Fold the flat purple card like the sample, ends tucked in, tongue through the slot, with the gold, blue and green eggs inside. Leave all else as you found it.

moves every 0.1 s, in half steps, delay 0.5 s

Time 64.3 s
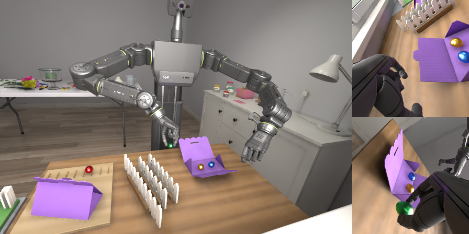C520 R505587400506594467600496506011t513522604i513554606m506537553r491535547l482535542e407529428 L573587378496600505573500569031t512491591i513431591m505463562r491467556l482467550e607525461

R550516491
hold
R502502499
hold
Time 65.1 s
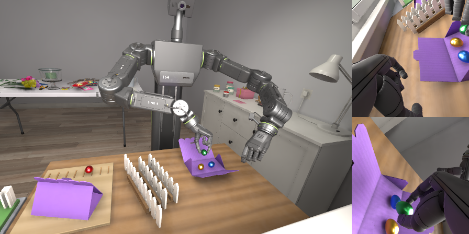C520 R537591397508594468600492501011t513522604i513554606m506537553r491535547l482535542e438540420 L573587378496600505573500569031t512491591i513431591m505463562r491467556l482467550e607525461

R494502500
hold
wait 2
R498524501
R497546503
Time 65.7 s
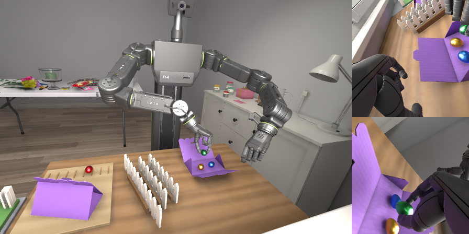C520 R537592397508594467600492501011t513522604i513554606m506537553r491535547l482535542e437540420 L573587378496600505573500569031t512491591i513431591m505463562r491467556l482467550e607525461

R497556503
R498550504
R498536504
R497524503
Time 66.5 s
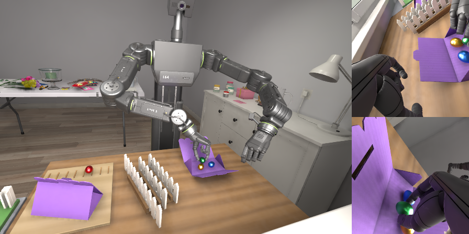C520 R537602397508594468600492501011t513522604i513554606m506537553r491535547l482535542e438544422 L573587378496600505573500569031t512491591i513431591m505463562r491467556l482467550e607525461

R498504501t501504499i501495499
Rt500499500i500499500
Ri500501500
R497494503t500498500i500501500
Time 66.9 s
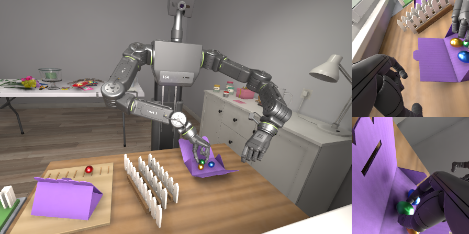C520 R537603397509594467600492502011t512522604i513554606m506537553r491535547l482535542e439546423 L573587378496600505573500569031t512491591i513431591m505463562r491467556l482467550e607525461

R495466507500502497500t500498500i500502500
R492438512502506493500t500497500i500503500
R486430517503516485500t500493500i500508499m500499503r500500502l500499503
R484438521503526476500t500496500m500500505r500499503
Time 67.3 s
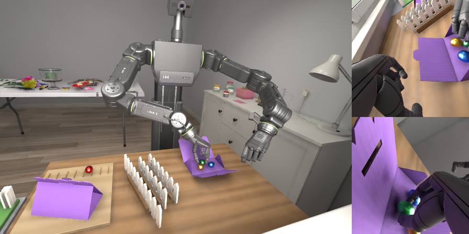C520 R537604397508594467600492501012t512521604i513555606m506537553r491535547l482535542e439546423 L573587378496600505573500569031t512491591i513431591m505463562r491467556l482467550e607525461

R480448525505532472500m499500506r501498504l501498505
R478452527505534469500m499500505r500499505l500499502
R476456531505534469500m499500505
R473462533505534469500r500500503l500500501
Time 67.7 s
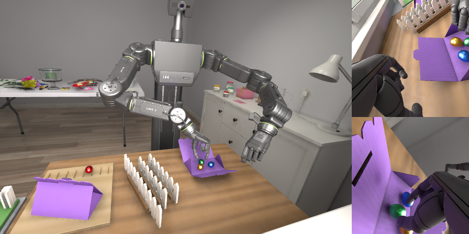C520 R536597398510594468599489499016t512519604i512557606m506537553r491535547l482535543e437545423 L573587378496600505573500569031t512491591i513431591m505463562r491467556l482467550e607525461

R471466537504534471500i500499500m500500502
R468470540502536469500r500500502
R467476544504536468500l500500501e472548581
R465482545504536468500l500500501
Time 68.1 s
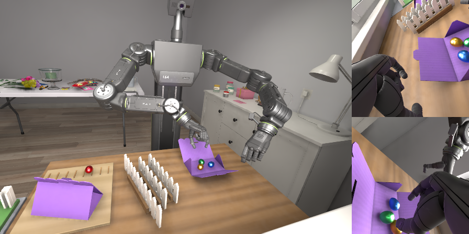C520 R532587403521592468593471477022t512515604i512564605m505537560r492534553l482533547e427552431 L573587378496600505573500569031t512491591i513431591m505463562r491467556l482467550e607525461

R466490547505534469500l500500501
R465496548504534471500l501500501
R466504550504534471500
R468512549502536469500l501500501
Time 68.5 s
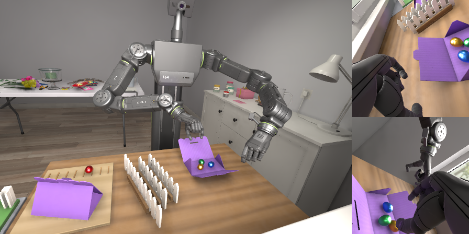C520 R528582409530589465581457460022t512515604i513563605m505537562r492534555l482533548e422559441 L573587378496600505573500569031t512491591i513431591m505463562r491467556l482467550e607525461

R471522546504536468500
R474532540504534471500
R486540527504530473500
R496542514503524479500e529514580
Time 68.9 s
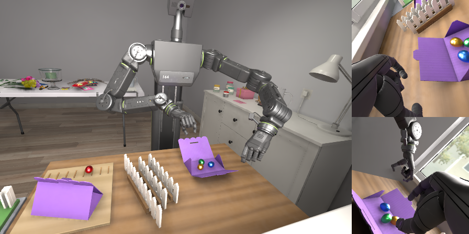C520 R522580417538584461561445443022t512515604i513563605m505537562r491534556l482533549e418567458 L573587378496600505573500569031t512491591i513431591m505463562r491467556l482467550e606525461

R501530504
R501516502
hold
hold
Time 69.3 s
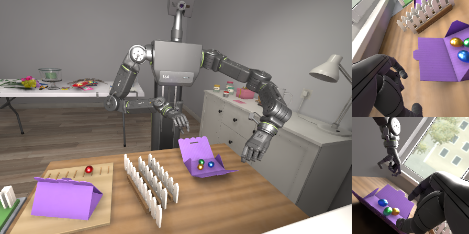C520 R517584425545576453534437430022t512515604i513563605m505537562r491534556l482533550e418574486 L573587378496600505573500569031t512491591i513431591m505463562r491467556l482467550e606525461

hold
R500504497t500503500i500498500
R502510493t500505500i500496500
R503512492
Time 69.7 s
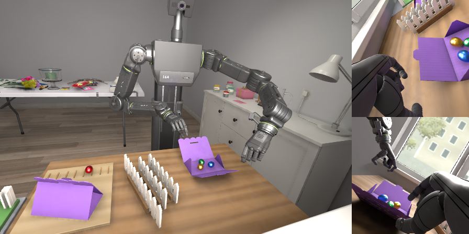C520 R518588425546574451526436428022t512515604i513563605m505537562r491534556l482533550e421575491 L573587378496600505573500569031t512491591i513431591m505463562r491467556l482467550e606525461

R505512493t500504500i500496500
R506510495t500503500i500496500
R505508496t500503500
R505506496t500504500i500496500
R503506497t500504500i500496500
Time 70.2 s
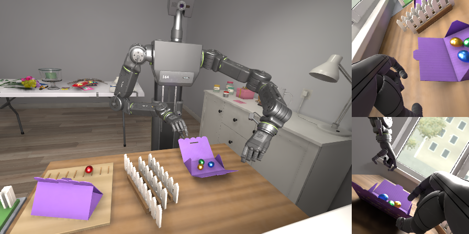C520 R518589424546574451526436428019t512517604i513562605m505537562r491534556l482533550e421575491 L573587378496600505573500569031t512491591i513431591m505463562r491467556l482467550e606525461

R502504499t500504500
R500502500t500504500i500496500
R500502500t500504500i500496500
R500498497502502499500t500504500i500496500
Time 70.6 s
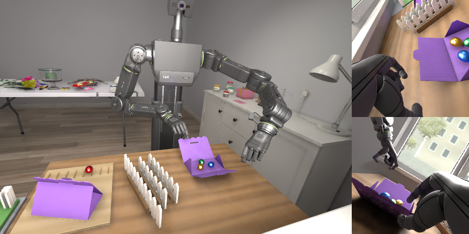C520 R519592423546574451526436428013t512522604i513557605m505537562r491534556l482533550e423576491 L573587378496600505573500569031t512491591i513431591m505463562r491467556l482467550e606525461

R502488487514502504500t500504500i500496500
R506476479528502508500t500504500i500496500
R509470474537500513500t500504500i501496500
R511470472541498515500t500504500i501495500
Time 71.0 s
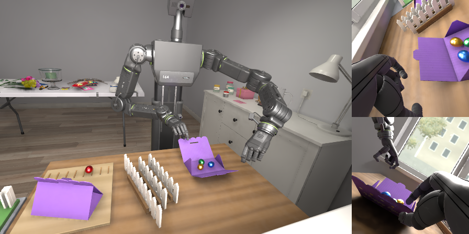C520 R520592422546574451526436428006t513526604i513553605m505537562r491534556l482533550e424576491 L573587378496600505573500569031t512491591i513431591m505463562r491467556l482467550e606525461

R511470470541498515500t500504500i501496500
R511472470541498515500t500504500i500495500 L498498501
R512474468541498515500t500505498i500495498e548490412 L492506494
R513478466541498515500t501514494i502487494m500500498r500500498l500500499 L487514485
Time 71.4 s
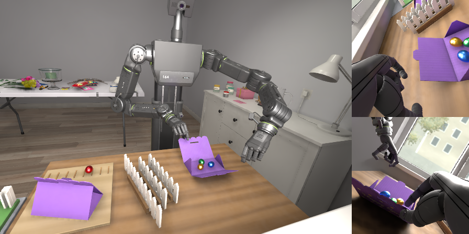C520 R521590420544580459526445421000t513531604i513548605m505537562r491534556l482533550e426577483 L573587378496600505573500569031t512491591i513431591m505463562r491467556l482467550e606525461

R511482470534500513500t503522489i504479489m500500497l500500498 L484518482
R516482479526498509500t503523489i504479489r500500497e533480430 L483518483
R533476493518490503500m500500497l501500498e488424360 L484516485
R514490486521496506500m500500497r500500498l501500498e448356303 L484516485
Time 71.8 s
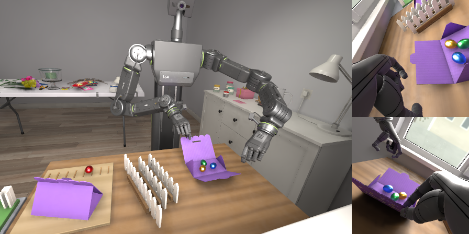C520 R522586415537590478531466411000t513533605i514546606m505537562r491534556l482533550e430577471 L573587378496600505573500569031t512491591i513431591m505463562r491467556l482467550e606525461

R490502467530504514500r500500498e453344322 L481524477
R483504452538508517500m500500497r500500498l500500498e488378381 L475534471
R498496454543504516500e520416425 L474538472
R509496461540500513500t505522489m500500498r500500498l500500498e533436446 L479536478
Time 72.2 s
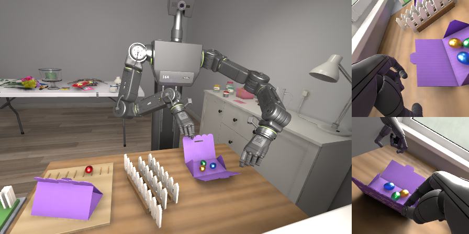C520 R525583410530595499533489406000t513535604i514544605m505537560r492534554l482533548e438574458 L571590375495600505573500569031t512491591i513431591m505463562r491467556l482467550e602527458

R509502474529500509500m500500498r500500498e527454464 L484532487
R505510485518500506500e517474480 L488528495
Re508488491 L493518501
Rm500501499r500501498l500501499 L496508501
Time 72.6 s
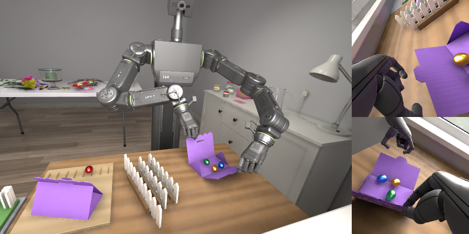C520 R526582406524596515534506406000t511535604i515543605m505537557r492534551l483533546e433552429 L568595371495600505573500569031t512491591i513431591m505463562r491467556l482467550e596529453

hold
hold
hold
R505506493492500494500t506523489i503483491r500501499l500501499e496496498 L507498515500490500500
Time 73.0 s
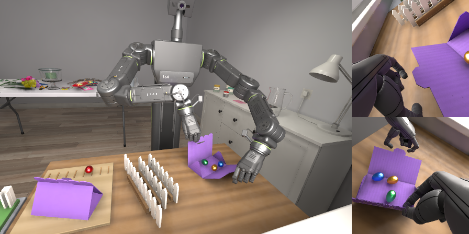C520 R528582401518593533532526409000t511534604i515542604m505537554r492534549l482533544e437543421 L565601367495600505573500569031t512491591i513431591m505463562r491467556l482467550e587533449

R511502485485500489500e492490497 L516496528500482500500
R511502488479500484500e484494500 L524498540500476500500
R505506496477500483500 L524498543500474500500
R498506504477500483500 L522498541500474500500
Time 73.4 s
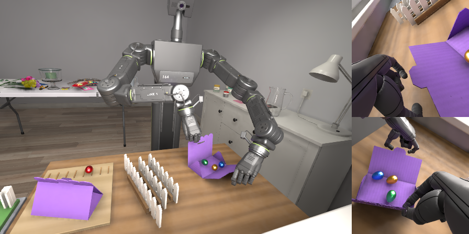C520 R528582401517592534532528409000t511534604i515542604m505538553r492534548l482534543e438542421 L564602367496600505573500569031t512491591i513431591m505463562r491467556l482467550e585534449

R495506507480500483500 L522496541498474501500
R495506507485500489500 L522496541500474503500
L519496541501476502500
L506490537501484502500
